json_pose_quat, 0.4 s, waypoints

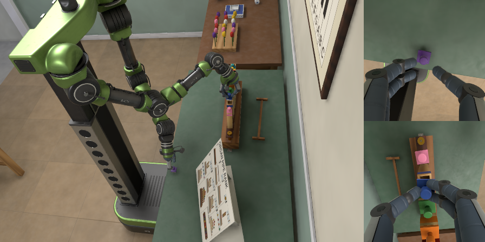R 591 171 324, -2 -1 -100, -100 1 2, 8, tips 0 -13 145, 12 12 146, -12 11 145. L 293 -118 81, 0 0 -100, 10 -100 0, 26, tips 0 22 145, 12 -21 147, -12 -21 146. Base. Camera 695 -962 1481, -21 62 -76, 98 16 -14
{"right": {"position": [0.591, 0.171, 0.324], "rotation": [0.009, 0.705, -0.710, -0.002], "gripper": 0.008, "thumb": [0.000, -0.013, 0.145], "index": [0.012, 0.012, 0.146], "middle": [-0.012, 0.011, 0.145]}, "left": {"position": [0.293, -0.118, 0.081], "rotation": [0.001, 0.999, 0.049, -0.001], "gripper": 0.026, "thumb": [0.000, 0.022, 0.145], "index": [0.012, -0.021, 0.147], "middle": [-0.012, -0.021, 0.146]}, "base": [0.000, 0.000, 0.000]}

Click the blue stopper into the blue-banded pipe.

{"right": {"position": [0.592, 0.177, 0.319], "rotation": [0.003, 0.708, -0.706, -0.002], "gripper": 0.000, "thumb": [0.000, -0.009, 0.144], "index": [0.012, 0.008, 0.145], "middle": [-0.012, 0.007, 0.144]}, "left": {"position": [0.293, -0.118, 0.080], "rotation": [0.001, 0.999, 0.048, -0.001], "middle": [-0.012, -0.021, 0.147]}}
